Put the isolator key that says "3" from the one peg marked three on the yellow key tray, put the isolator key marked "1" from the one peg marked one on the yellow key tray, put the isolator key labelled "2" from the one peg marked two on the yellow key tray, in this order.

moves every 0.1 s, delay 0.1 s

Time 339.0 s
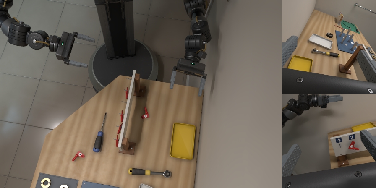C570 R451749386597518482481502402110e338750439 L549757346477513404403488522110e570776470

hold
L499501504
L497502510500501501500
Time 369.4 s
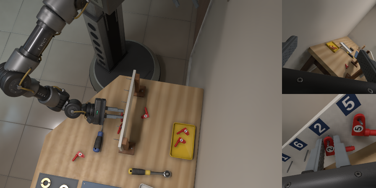C570 R482792333597523496485547413018e389717343 L561773463530498405413460473110e498757574

R481496503
R479490503499502503500
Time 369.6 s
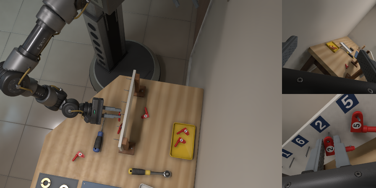C570 R479791333597523496485547413018e388715343 L561773463530498405413460473110e498757574

R480481501498503506500
R486467498497504509500
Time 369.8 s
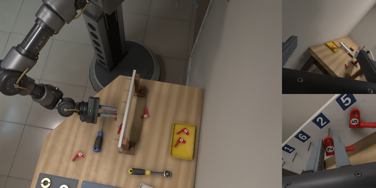C570 R474789334596526494482546413018e387708342 L561773463530498405412460473110e498757574

R495456495497505510500
R507452492497506511500
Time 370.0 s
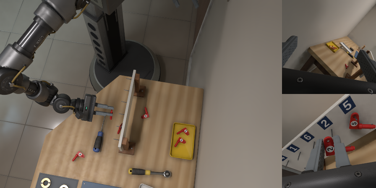C570 R472782333594532490476543413018e388696338 L561773463530498405412460473110e498757574

R517453489497506512500
R528460486498505512500
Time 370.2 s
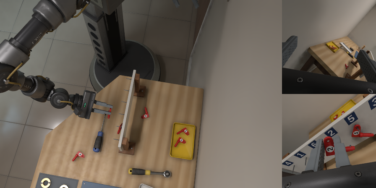C570 R473774332592537487471540413018e390689337 L561773463530498405412460473110e498757574

R536468484498505512500
R542482483498505512500
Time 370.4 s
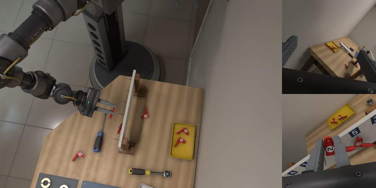C570 R478766329588545482464536414018e393677335 L561773463531498405413460473110e498757574

R545494482499505512500
R543504483499505511500
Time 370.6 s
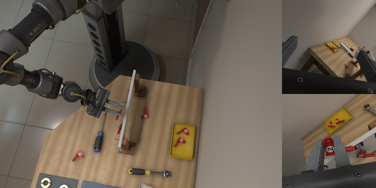C570 R489761325582554478457530415018e395675334 L561773464531498405413460473110e498757574

R537510484499505510500
R533515484499505510500e498586505
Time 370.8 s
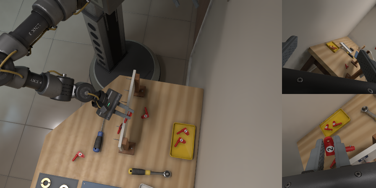C570 R498763321577559475452526416018e393687334 L561773463530498405413460473110e498757574

R533520484499505510500
R536524485499505511500
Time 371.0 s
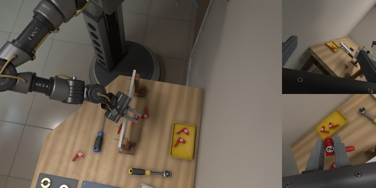C570 R504766318572563471447523418018e395707336 L561773463530499405412460473110e498757574

R539530486500505512500
R541533485500506513500
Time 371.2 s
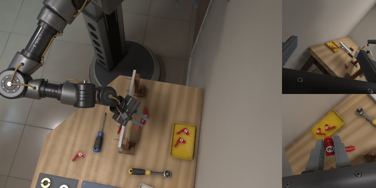C570 R511771315566568469443518420018e405722335 L561773463530499405412460473110e498757574

R540535486500506514500
R538537487500505514500
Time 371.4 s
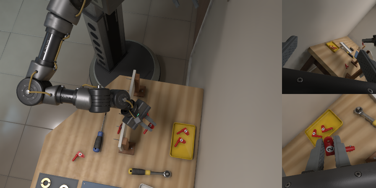C570 R518776312561572467440515422018e412728334 L561773463530499405413460473110e498757574

R535538487500505513500
R533539486500506513500
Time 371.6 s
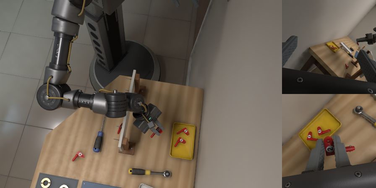C570 R528785309550579465435508424018e433737334 L561773463531499405413460473110e498757574

R532539486501506512500
R533540486501506512500
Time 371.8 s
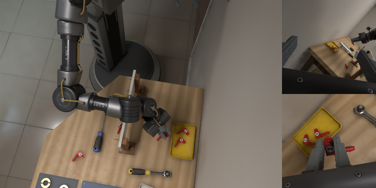C570 R535793306542583463432502427018e446740335 L561773463531499405413460473110e498757574

R533541486501506512500
R531540487501506511500
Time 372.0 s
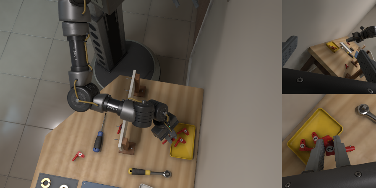C570 R543801303533587463429497430018e459741337 L561773463531499405413460473110e498757574

R527535488501506508500
R523530490500505506500
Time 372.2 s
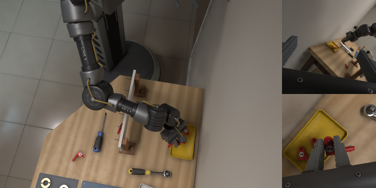C570 R548807301527589463427494432018e465741338 L561773463531499405413460473110e498757574

R516522492500504504500
R509515494
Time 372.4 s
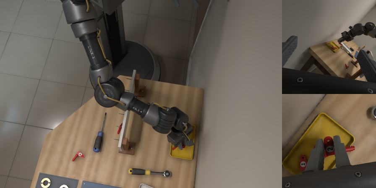C570 R554814298521590462425490435018e479740342 L561773463531499405413460473110e498757574

R503508496499501501500
hold
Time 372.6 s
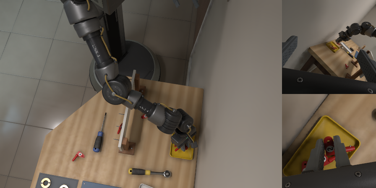C570 R556816297519591462424489436018e482739343 L561773463531498405413460473110e498757574

hold
hold
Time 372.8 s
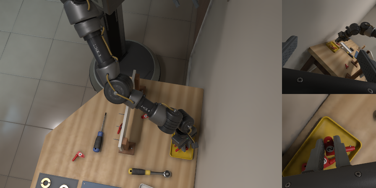C570 R556816297519590461424489436018e482740343 L561773463530498405413460473110e498757574

hold
R499506499
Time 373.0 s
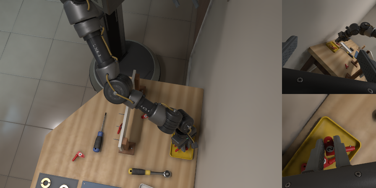C570 R556816297519590461424489436018e482740343 L561773463530498405413460473110e498757574

R499511499
R498517499
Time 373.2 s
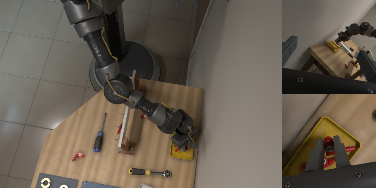C570 R556818297519590461424489436018e482740344 L561773463530498405413460473110e498757574

R499519500
R499518500
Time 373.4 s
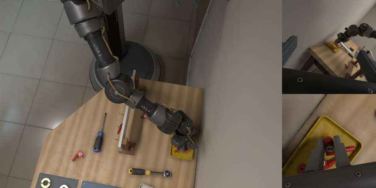C570 R555821297519590462424489436018e484741345 L561773463530498405413460473110e498757574

R500513500500500500513
R500506500
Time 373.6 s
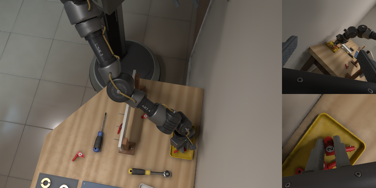C570 R555825297519590462424489436018e485741346 L561773463530498405413460473110e498757574

hold
hold
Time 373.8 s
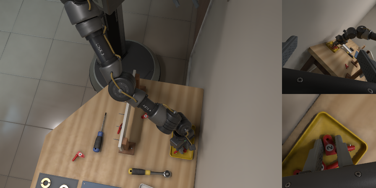C570 R555826297519590462424489436031e485741346 L561773463530498405413460473110e498757574

hold
hold
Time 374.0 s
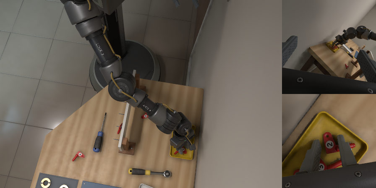C570 R555826297519590462424489436031e485741346 L561773463530498405413460473110e498757574

R500495501
R499488502
R498477503
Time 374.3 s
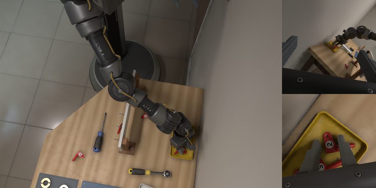C570 R555825297519590462424489436031e484741345 L561773463530498405413460473110e498757574

R496468505
R492461510
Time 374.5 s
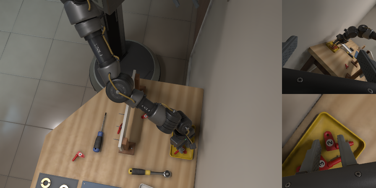C570 R555821298519590461424489436031e482741344 L561773463530498405413460473110e498757574

R487456514
R483454517e481501493
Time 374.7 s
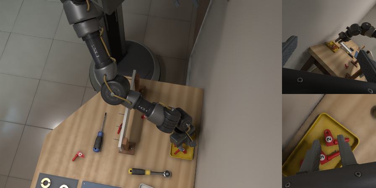C570 R553811300519590461424489436031e475740340 L561773463530498405413460473110e498757574

R482456517
R485466514
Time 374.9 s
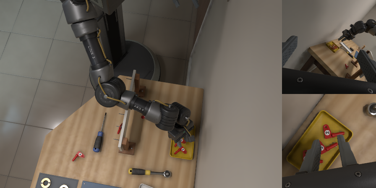C570 R549802304519590461424489436031e472741340 L561773463530498405412460473110e498757574

R489476510
R494481508501500500500e500478485
